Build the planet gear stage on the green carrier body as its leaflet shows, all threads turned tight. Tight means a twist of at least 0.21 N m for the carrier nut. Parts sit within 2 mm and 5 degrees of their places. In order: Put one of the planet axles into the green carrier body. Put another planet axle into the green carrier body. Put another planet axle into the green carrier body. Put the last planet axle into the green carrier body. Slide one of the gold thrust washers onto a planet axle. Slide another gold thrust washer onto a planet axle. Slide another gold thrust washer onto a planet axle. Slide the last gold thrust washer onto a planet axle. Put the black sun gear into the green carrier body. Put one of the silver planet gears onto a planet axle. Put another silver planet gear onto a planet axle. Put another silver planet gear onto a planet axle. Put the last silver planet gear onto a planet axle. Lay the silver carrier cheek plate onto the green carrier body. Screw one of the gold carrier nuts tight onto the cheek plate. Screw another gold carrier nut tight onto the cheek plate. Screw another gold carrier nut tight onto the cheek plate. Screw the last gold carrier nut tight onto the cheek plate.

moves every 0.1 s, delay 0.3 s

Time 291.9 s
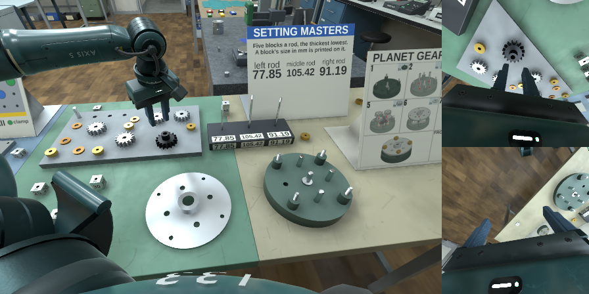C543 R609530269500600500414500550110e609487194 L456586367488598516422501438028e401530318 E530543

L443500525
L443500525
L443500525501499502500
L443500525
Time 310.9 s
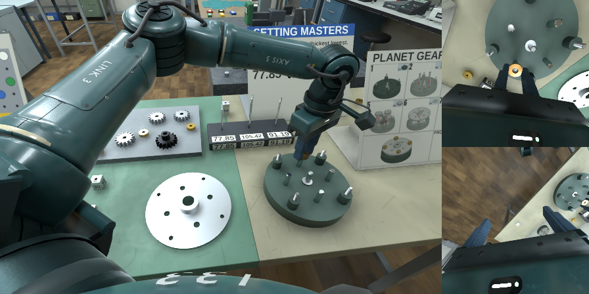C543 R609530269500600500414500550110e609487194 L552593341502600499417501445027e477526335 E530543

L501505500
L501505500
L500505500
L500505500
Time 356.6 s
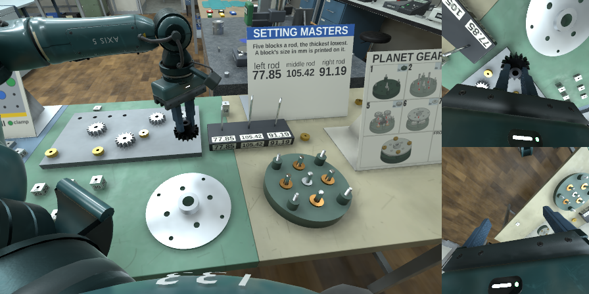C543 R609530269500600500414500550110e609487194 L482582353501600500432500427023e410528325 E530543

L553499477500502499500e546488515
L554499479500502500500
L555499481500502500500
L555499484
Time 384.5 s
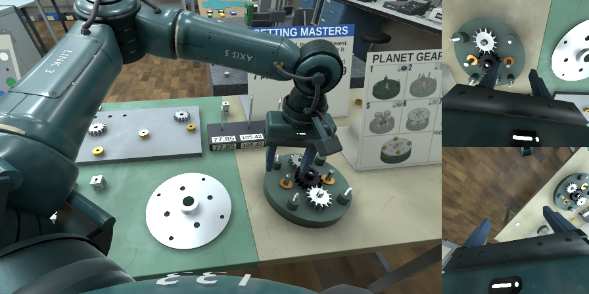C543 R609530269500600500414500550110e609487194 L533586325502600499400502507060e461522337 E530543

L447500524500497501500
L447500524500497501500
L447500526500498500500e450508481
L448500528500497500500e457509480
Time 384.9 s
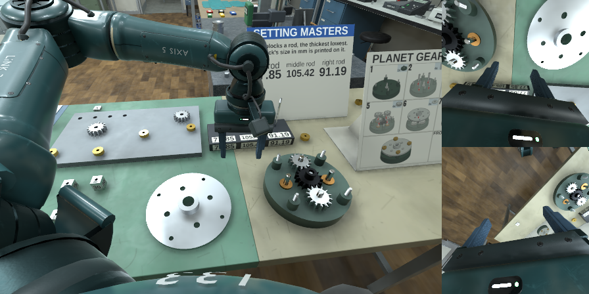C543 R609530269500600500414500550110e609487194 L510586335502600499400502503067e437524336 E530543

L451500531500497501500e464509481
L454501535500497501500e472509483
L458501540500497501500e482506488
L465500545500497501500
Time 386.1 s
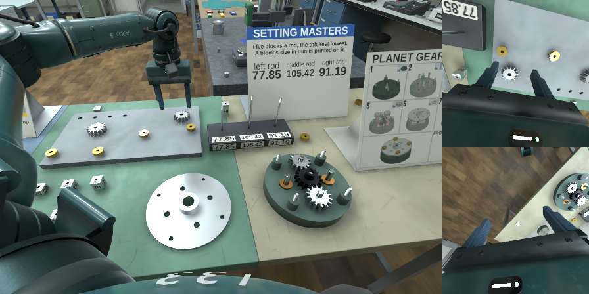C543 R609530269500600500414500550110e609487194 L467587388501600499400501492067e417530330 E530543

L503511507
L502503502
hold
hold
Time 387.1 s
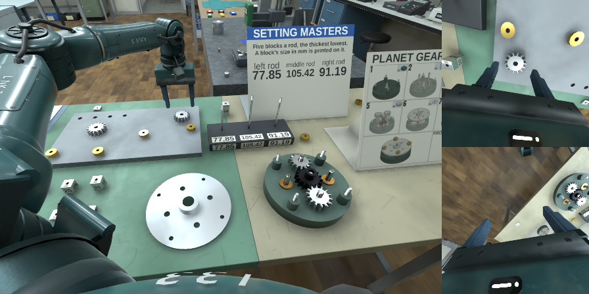C543 R609530269500600500414500550110e609487194 L468594399501600500401501490067e428533335 E530543

L500524501
L500514500
L500504500500500500476e501499500
Le501497500
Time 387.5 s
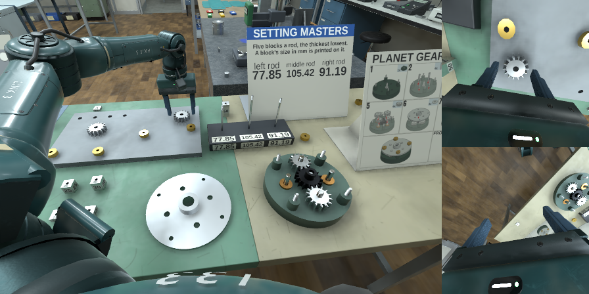C543 R609530269500600500414500550110e609487194 L468604399501600500401501490067e429536335 E530543

hold
hold
hold
hold
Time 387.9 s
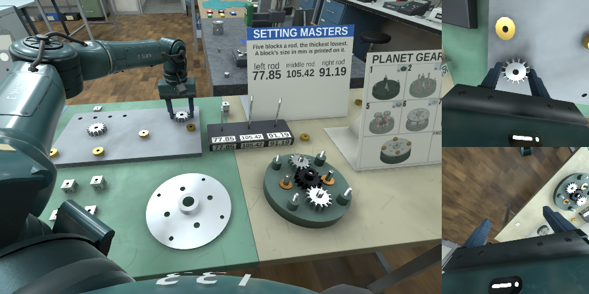C543 R609531269500600500414500550110e609487194 L468606399501600500401501490054e430537336 E530543

L501498500
L501491500
L500479499
L501464492
L503455482500498500500
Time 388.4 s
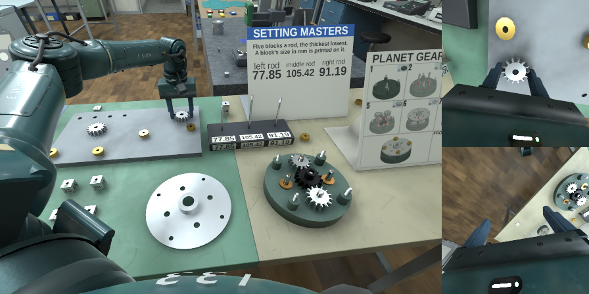C543 R609530269500600500414500550110e609487194 L468605399501600499401501490053e430537336 E530543

L507462465500489500500
L510477450500480500500
L512490441499478500500e469495483
L514496438499478500500e475497485
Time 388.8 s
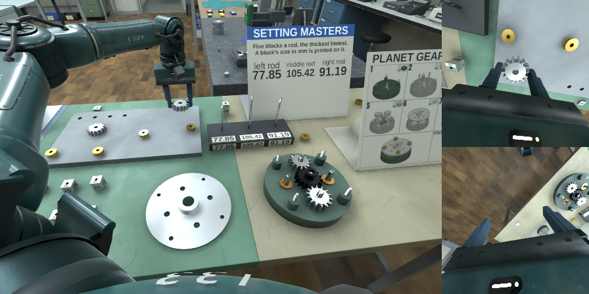C543 R609530269500600500414500550110e609487194 L469590394501600500401501487053e425532334 E530543

L516500438499479500500e481500488
L520500439499478500500e490500493
L527500443499477500500e501496500
L534500447499476500500
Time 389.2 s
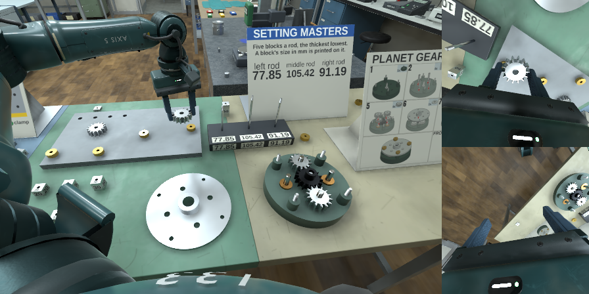C543 R609531269500600500414500550110e609487194 L475586369501600501410501457053e413529327 E530543

L542500453499476500500
L549500460499476500500
L555500469500477500500e549484520
L559500475500478500500e558483518
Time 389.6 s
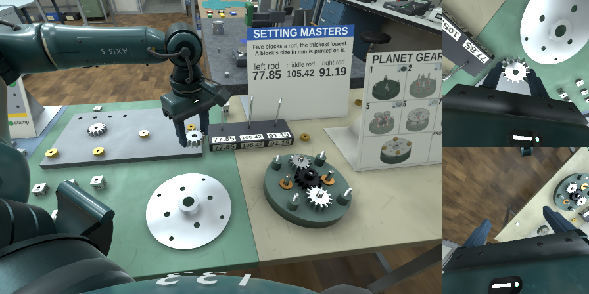C543 R609531269500600500414500550110e609487194 L487586346501600500429501429053e412528326 E530543

L561499481500479500500e562488515
L562499484500479499500e562492510
L562501486500479499500e563492504
L559503487500480499500
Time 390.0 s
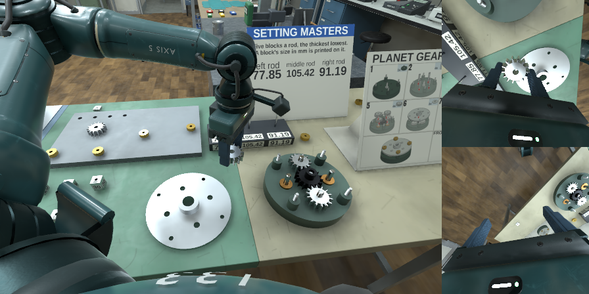C543 R609530269500600500414500550110e609487194 L511586333500600500456500410053e432522334 E530543

L545509490500486499500
L528514494500492499500
L513511498500496499500
hold
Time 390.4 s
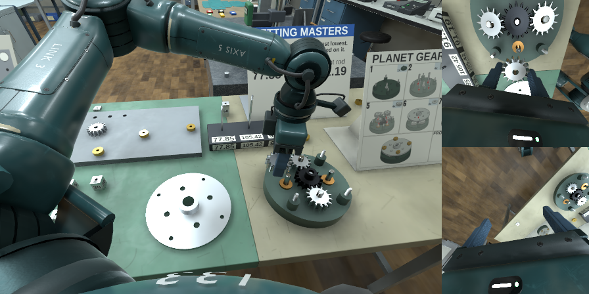C543 R609530269500600500414500550110e609487194 L535587327501600500484500401053e459519337 E530543

L501500500
hold
hold
hold
hold
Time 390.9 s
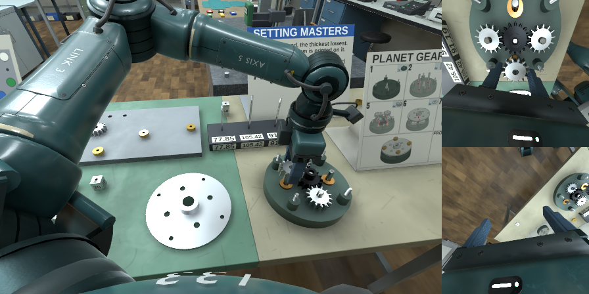C543 R609530269500600500414500550110e609487194 L540591326502600500489500401053e466521337 E530543

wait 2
L499500500
L499502500
L499504500
L500505500
L500505500
L500505500
L500505500
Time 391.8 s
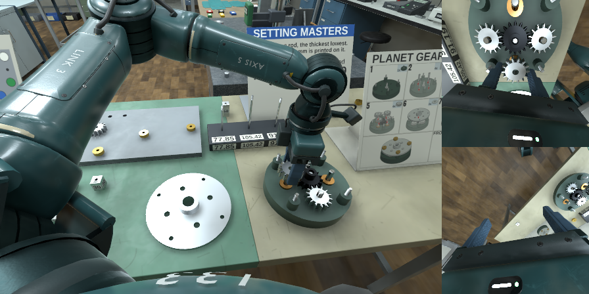C543 R609530269500600500414500550110e609487194 L540592326502600500489500401053e466522337 E530543

L500505500
L500505500
L500505500
L500505500
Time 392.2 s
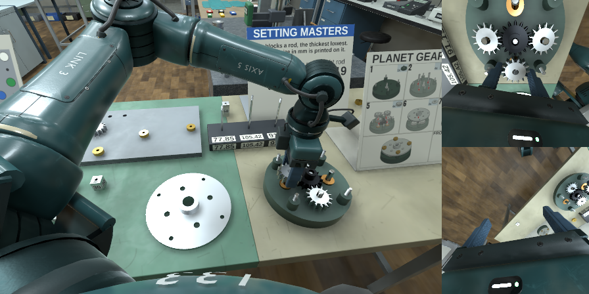C543 R609530269500600500414500550110e609487194 L540594326502600500489500401053e467523337 E530543

L500504500
L500504500
L500505500
L500505500
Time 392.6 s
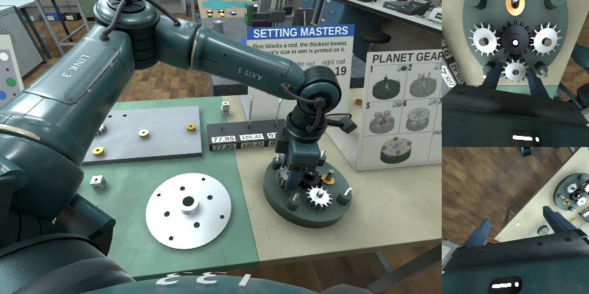C543 R609530269500600500414500550110e609487194 L540597326502600500489500401053e467524337 E530543

L500505500
L500504500
L500504500
L500503500
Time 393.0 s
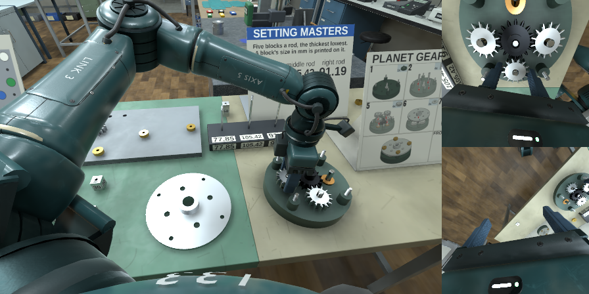C543 R609530269500600500414500550110e609487194 L540599326502600500489500401053e467525337 E530543

L500502499
hold
hold
L500499500
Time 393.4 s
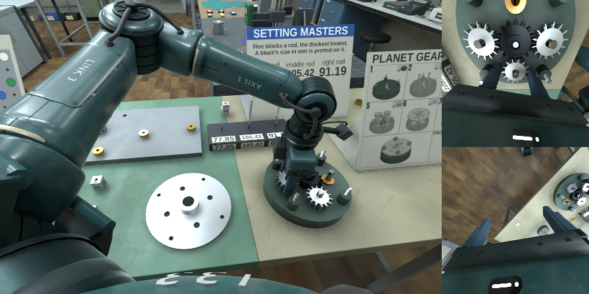C543 R609530269500600500414500550110e609487194 L540601326502600500489500401053e467526338 E530543

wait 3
L500500500500500500510
L500500500500500500508
hold
hold
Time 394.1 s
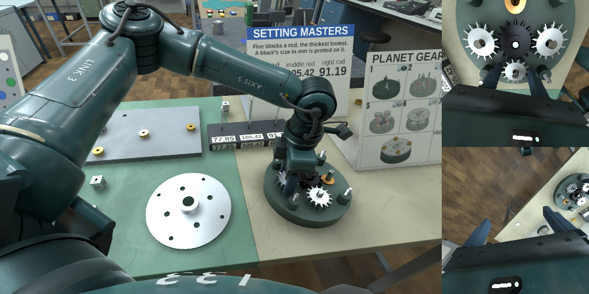C543 R609530269500600500414500550110e609487194 L540601326502600500489500401053e467526337 E530543

L500498500
L500491500
L500483500
L500477500
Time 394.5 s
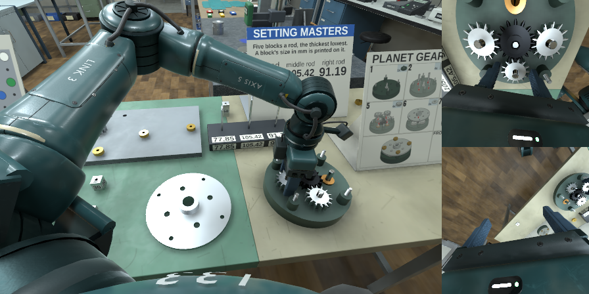C543 R609530269500600500414500550110e609487194 L540601326502600500489500401061e467526338 E530543

L494475502500499500500
L479475508500498500500
L464479514500497500500
L453488519499496500500
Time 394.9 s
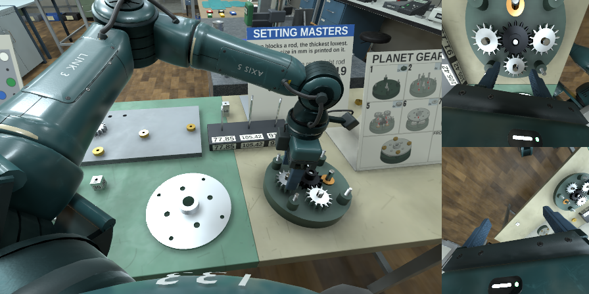C543 R609530269500600500414500550110e609487194 L540593326502600500489500401061e467523337 E530543

L446496521499495501500
L445500522500495501500e445504494
L445500522500495500500e446503489
L445500522500495500500
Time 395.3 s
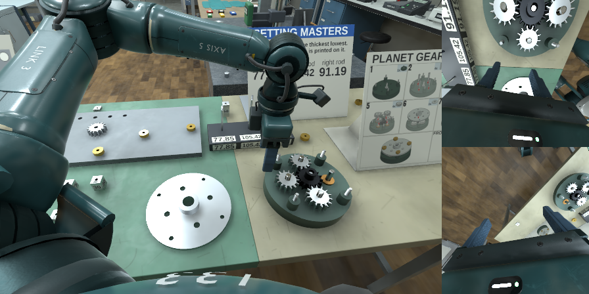C543 R609530269500600500414500550110e609487194 L524586333502600500494500400061e451520337 E530543

L445500522500495501506
L445500522500495501500
L445500521500495501500
L446501521500495500500
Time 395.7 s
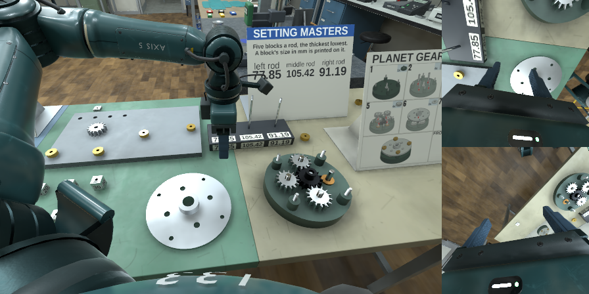C543 R609530269500600500414500550110e609487194 L500586342502600500502500400061e427523333 E530543

L446501522499495500500
L445500523500495501500
L445500522500495501500
L446500522500495501500
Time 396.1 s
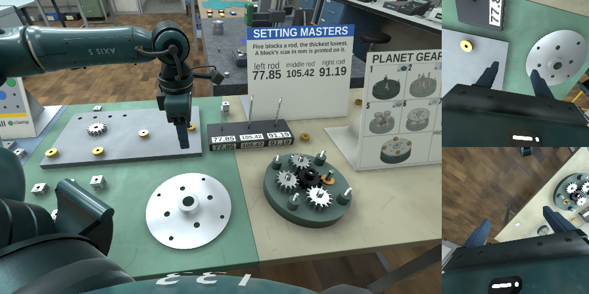C543 R609530269500600500414500550110e609487194 L477586351502600500509500400067e408529324 E530543

L446500522500495501500
L446500522500495500500
L445500522500495500500
L445501522500496501500
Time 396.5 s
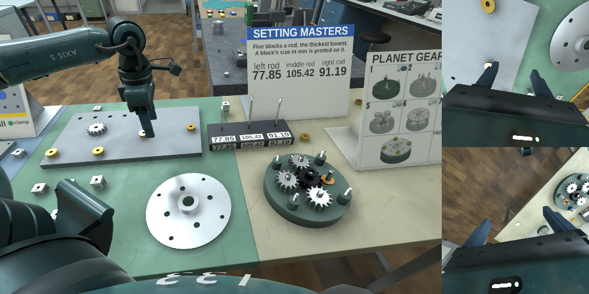C543 R609530269500600500414500550110e609487194 L453586361502600500516499401067e396535313 E530543

L445501522500495501500
L446502522500495500500
L448503521500495500500
L454507520500495501500
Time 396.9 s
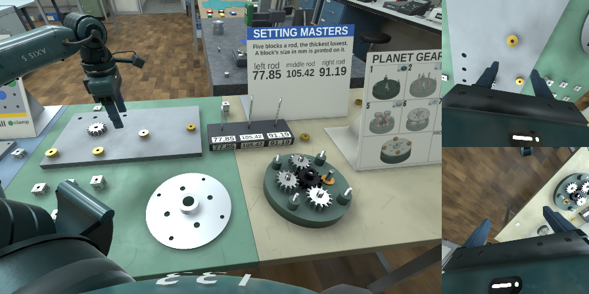C543 R609530269500600500414500550110e609487194 L429586370502600500523499403067e391539306 E530543

L464512516501496501500
L476517511
L487518506
L495510503
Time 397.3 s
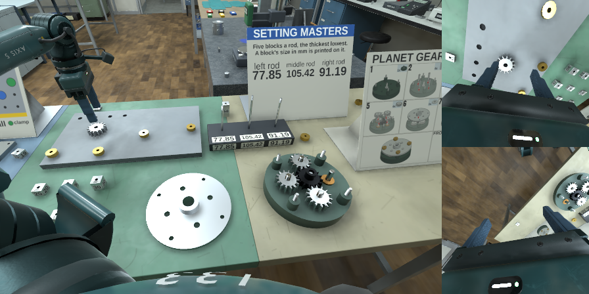C543 R609530269500600500414500550110e609487194 L408589379502600499531499405067e390540306 E530543

L499503501
hold
hold
hold
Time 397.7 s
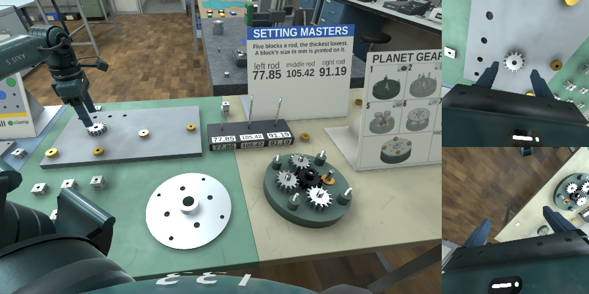C543 R609530269500600500414500550110e609487194 L403594381501600500531499405067e390540306 E530543

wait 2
L500512501
L500524501
L500528501
L500524501
L500514500
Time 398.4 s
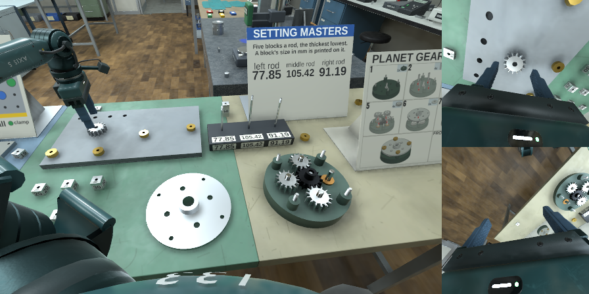C543 R609530269500600500414500550110e609487194 L403597381501600500531500405067e390540307 E530543

L500505499500500500476
hold
hold
hold
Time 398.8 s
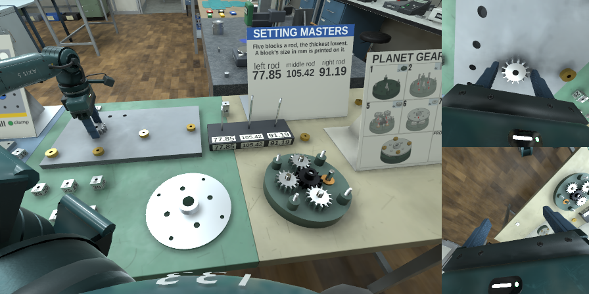C543 R609530269500600500414500550110e609487194 L403606381501600500531500405067e391540307 E530543

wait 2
L500499500
L500495501
L501487500
L505470498
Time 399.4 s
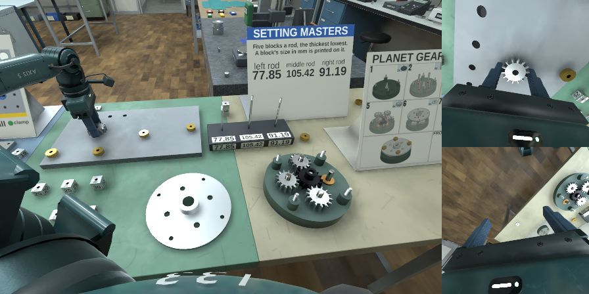C543 R609530269500600500414500550110e609487194 L403606381501600500531500405054e391540307 E530543

L511457495
L525458489
L539468482
L550482477
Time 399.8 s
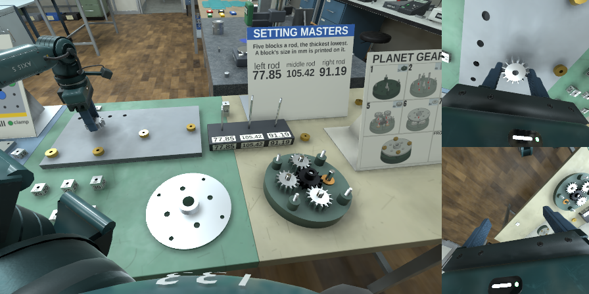C543 R609530269500600500414500550110e609487194 L404597381501600500531500405054e391540306 E530543

L554493475
L556499475
L556500475
L556500474500499500500
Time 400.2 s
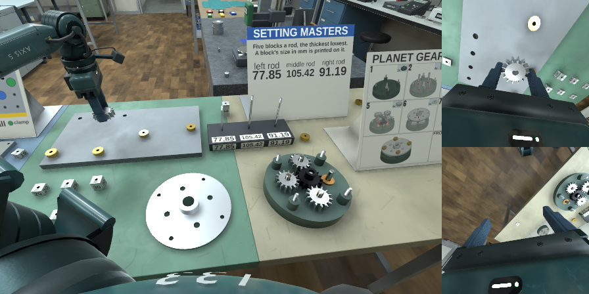C543 R609530269500600500414500550110e609487194 L421586373501600500531500405054e389540305 E530543

L556500474
Re500500500 L556500475e516491519
L556499477
L557498478
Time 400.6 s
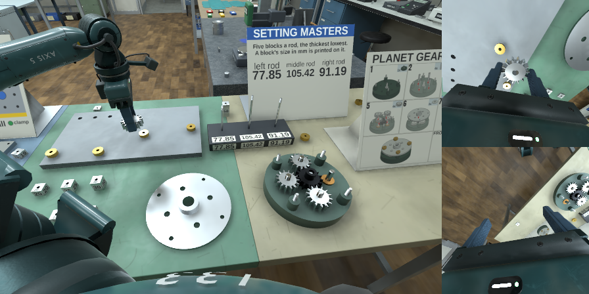C543 R609530269500600500414500550110e609487194 L445586362501600500532500405054e391539308 E530543

L557500478
L557500480
L558499481
L558499483e545487527
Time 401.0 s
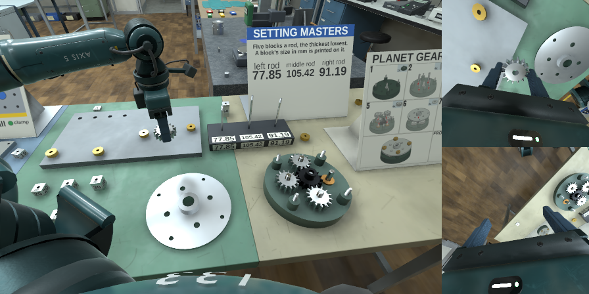C543 R609530269500600500414500550110e609487194 L469586352501600500532500405054e400535317 E530543

L558499484e548485524
L558499485
L559499486
L560499487500499500500
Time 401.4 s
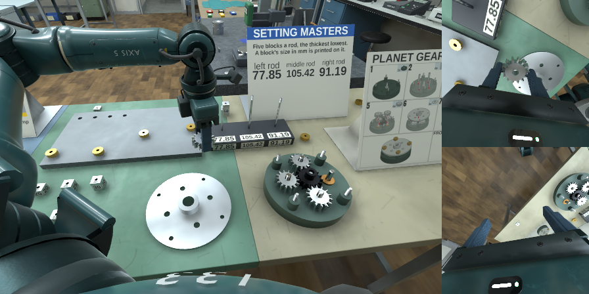C543 R609530269500600500414500550110e609487194 L494586344501600499532499405054e417530329 E530543

L559499488
L559499488
L559499489501500499500
L559499489e557498495
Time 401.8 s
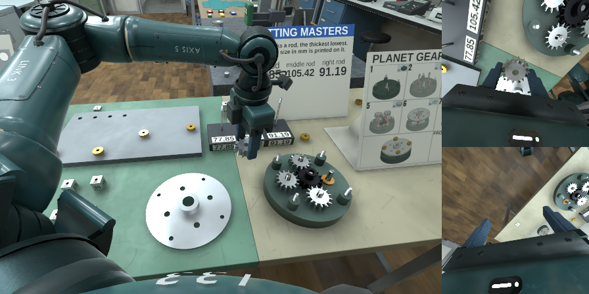C543 R609530269500600500414500550110e609487194 L519586338501600499533499406054e440527337 E530543

L559499489e558498490
L558500489e558499485
L555502490e554503482
L541508494
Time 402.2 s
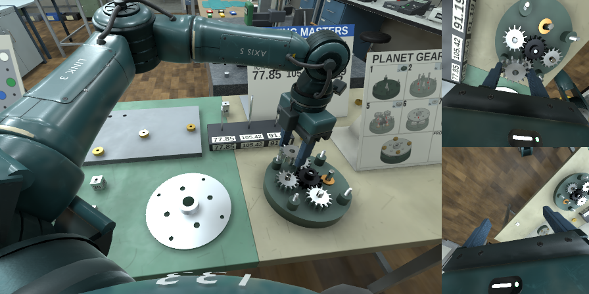C543 R609530269500600500414500550110e609487194 L545586333501600499533499406054e466526338 E530543

L526513497
L511510500
hold
hold
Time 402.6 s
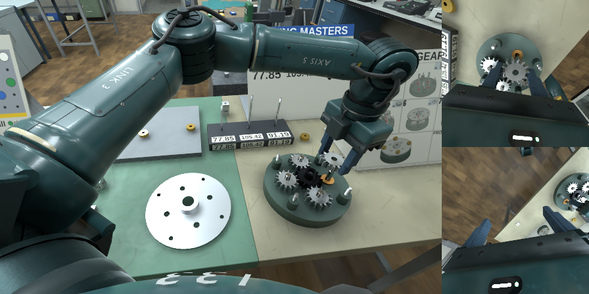C543 R609530269500600500414500550110e609487194 L565588329501600499533499406054e488527331 E530543

hold
hold
hold
L500499500
hold
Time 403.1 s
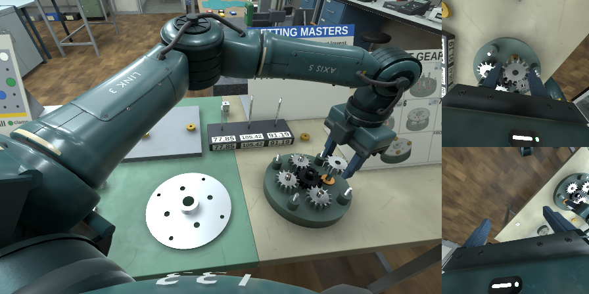C543 R609530269500600500414500550110e609487194 L566590329501600500533499406054e491529330 E530543

hold
L500500500500499500500
L500502500
L500504501500499499500
L500505501
L500505500
L500505500
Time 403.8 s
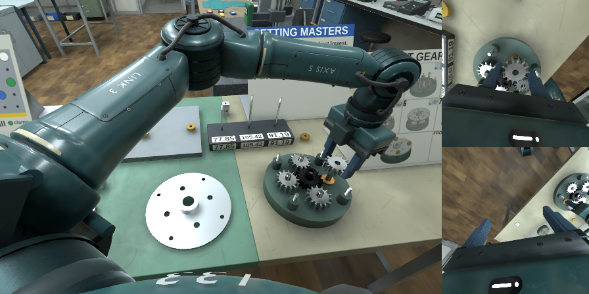C543 R609530269500600500414500550110e609487194 L567591329501600500534499406054e491529330 E530543

L500505500
L500504500
L500504500
L500505500
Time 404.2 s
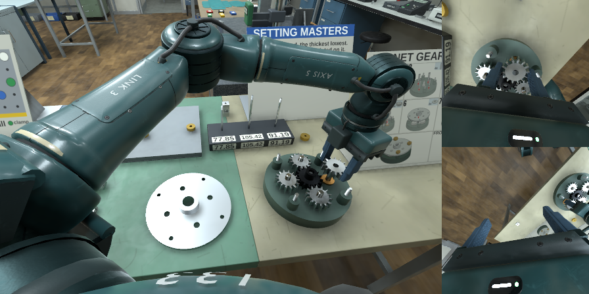C543 R609530269500600500414500550110e609487194 L567593329502600500534499406054e490530330 E530543

L500505500
L500504500
L500504500
L500505499
